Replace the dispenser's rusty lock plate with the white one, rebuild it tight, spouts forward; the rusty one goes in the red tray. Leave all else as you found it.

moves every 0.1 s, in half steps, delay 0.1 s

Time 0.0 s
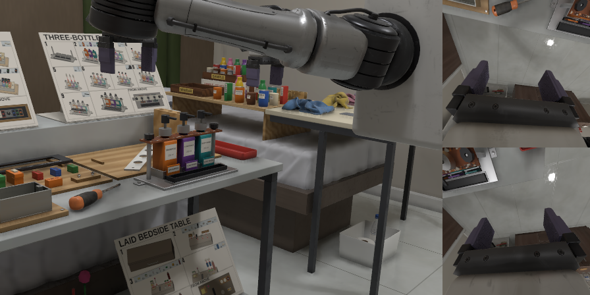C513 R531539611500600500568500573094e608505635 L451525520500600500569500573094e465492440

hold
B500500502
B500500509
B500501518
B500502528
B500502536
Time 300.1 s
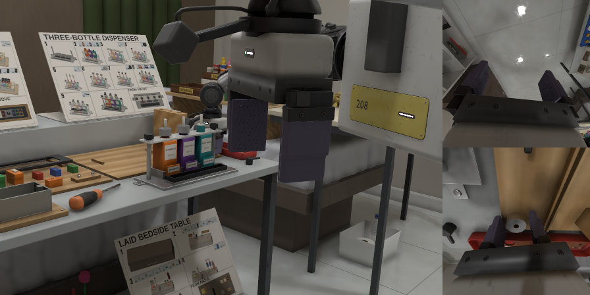C513 R494598642500600500414500551045e560504633 L511530361500600500463500593094e589496340

R500502500501500498460
R498500499500500500460
R500500500500500500466
hold
R500500500
hold
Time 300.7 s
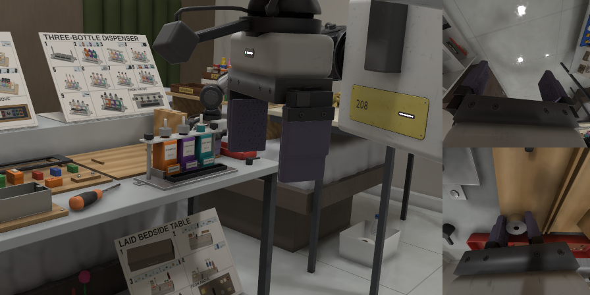C513 R494598642500600500414500551033e559504633 L511530361500600500463500593094e589496340

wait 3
R500492500499484502500
R499482497500464500500
R498456492500436500500
R496432483500414500500e533488500
R495412466500404500500e539482498
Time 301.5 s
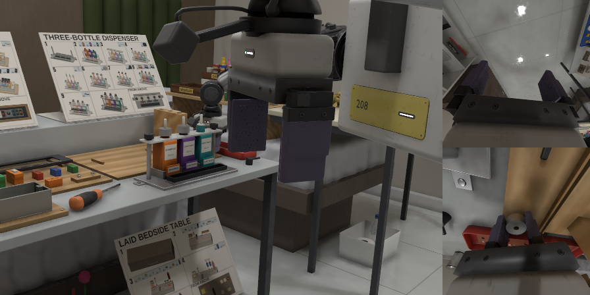C513 R493592641500600500402500520033e564502633 L511530361500600500463500593094e589496340

R492402448500402500500e534484498
R489396427500400500500
R484396412498398499500
R484398405499398497500
R482404404498400499500e488498500
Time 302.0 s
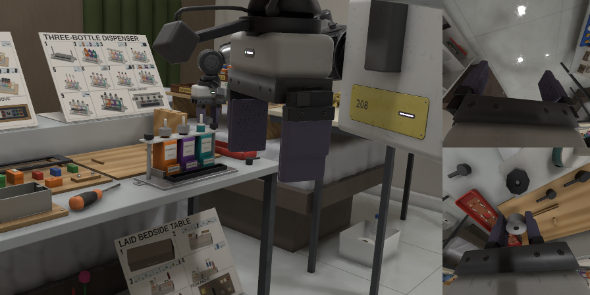C513 R491566624500600500423500436033e569498632 L511530361500600500463500593094e589496340

R484428412498400499500e480508502
R487460423498400499500e475512503
R491496443500404500500e471512501
R493524462500414500500
R497528482500444500500
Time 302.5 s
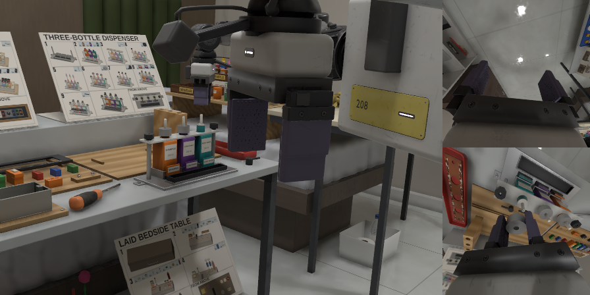C513 R487554606500600500493500400033e564499632 L511530361500600500463500593094e589496340

R498518492500474500500
R499508497500492500500
hold
hold
hold
hold
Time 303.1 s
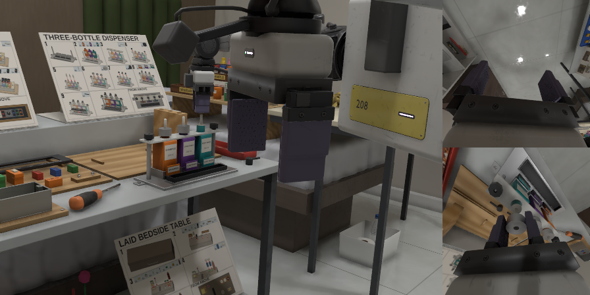C513 R487558603500600500520500402033e562500632 L511530361500600500463500593094e589496340

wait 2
R500504500
R502508501
R502516501
R502524501
R500530500
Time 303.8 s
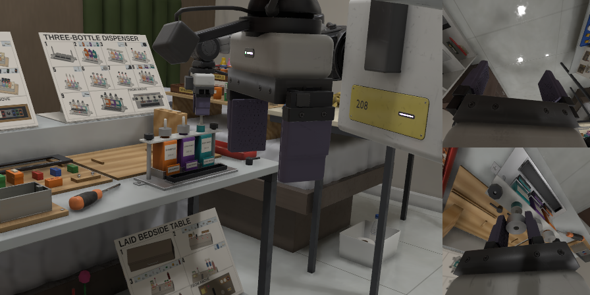C513 R487561603500600500520500402033e562500632 L511530361500600500463500593094e589496340

R500530500
R500528500
R500528500
R500520500
R500512500500508500500
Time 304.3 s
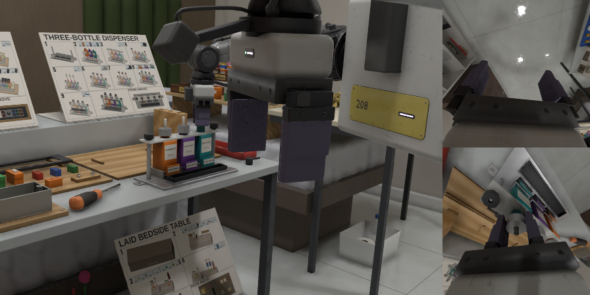C513 R487568603500600500520500402033e560500632 L511530361500600500463500593094e589496340

R500504500500550500500e502504501
R500500500500594500500
R500500500500618500500
R500500500500622500500e502502501
R500500500500624500500
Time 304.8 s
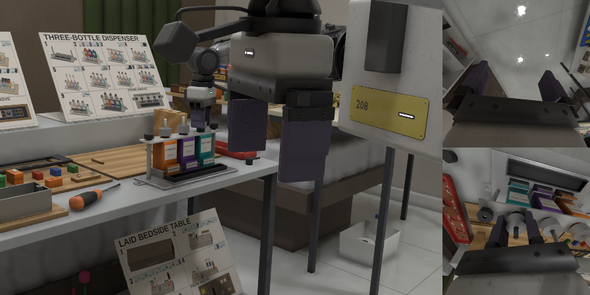C513 R487569603500600500445500416033e560500632 L511530361500600500463500593094e589496340

R500500500500624500500
R500500500500624500500e500500500
R500500500500624500500
R500500500500624500500e502504501
R500500500500622500500
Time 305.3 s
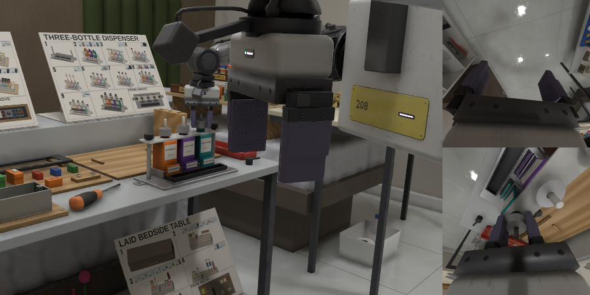C513 R487569603500600500401500512033e560501632 L511530361500600500463500593094e589496340

R500500500500624500500
R500500500500624500500e500502500
R500500500500624500500
R500500500500624500500
R500500500500624500500e502502501
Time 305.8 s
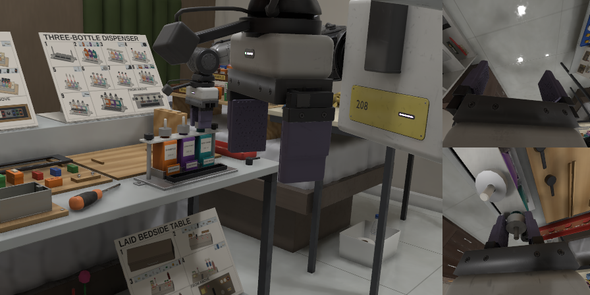C513 R487569603500600500467500594033e560500632 L511530361500600500463500593094e589496340

R500500500500624500500
R500500500500624500500
R500500500500624500500e500502500
R500500500500624500500
R500500500500624500500
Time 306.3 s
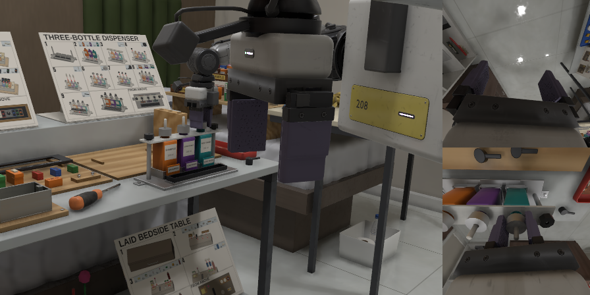C513 R487569603500600500570500571033e560501632 L511530361500600500463500593094e589496340

R502500501500624500500e500504500
R500500500500624500500
R500500500500624500500
R500500500500622500500e500500500
R500500500500622500500
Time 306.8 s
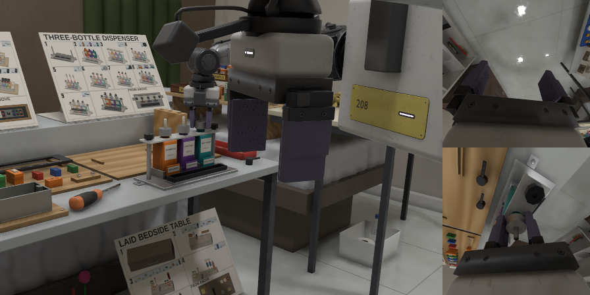C513 R487570603500600500595500469033e560501632 L511530361500600500463500593094e589496340

R500500500500616500500
R500500500500576500500
hold
hold
R500500500500500500500
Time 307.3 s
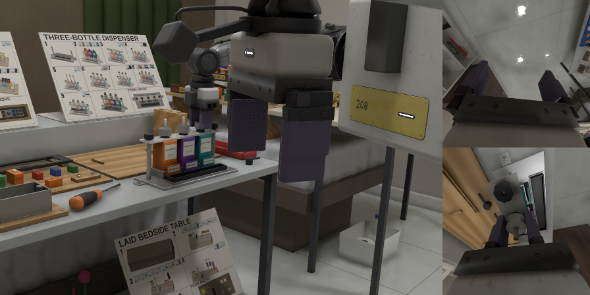C513 R487570603500600500564500423033e560500632 L511530361500600500463500593094e589496340

R500500500500500500510
R500500500500500500507
hold
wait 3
R500500500500492500500
R500500500500454500500e502506501
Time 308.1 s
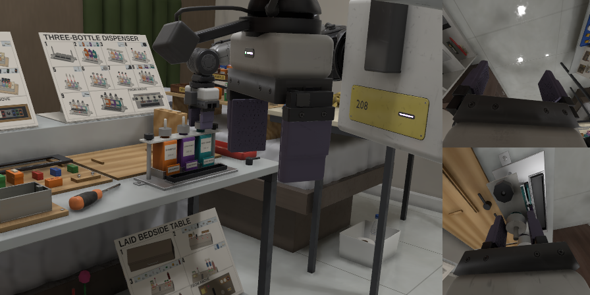C513 R487570603500600500565500424040e560500632 L511530361500600500463500593094e589496340

R502500501500412500500
R500500500500390500500
R500500500500384500500e500502500
R500500500500382500500
R500500500500382500500
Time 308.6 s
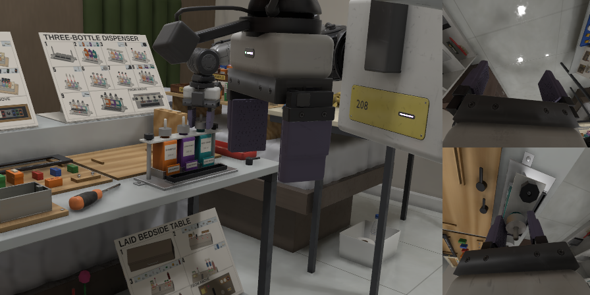C513 R487570603500600500600500496040e560501632 L511530361500600500463500593094e589496340

R500500500500384500500e500502500
R500500500500384500500
R500500500500384500500
R500500500500384500500e502504501
R500500500500384500500
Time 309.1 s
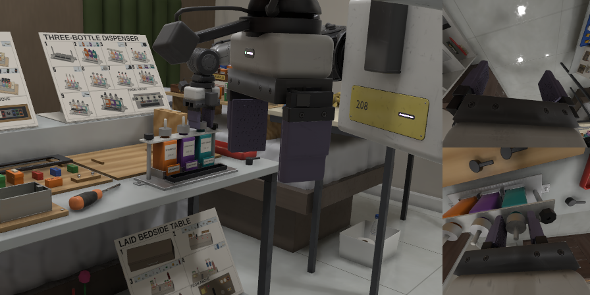C513 R487570603500600500553500585040e560501632 L511530361500600500463500593094e589496340

R500500500500384500500
R500500500500384500500
R500500500502384501500e500502500
R500500500502384501500
R500500500500384500500
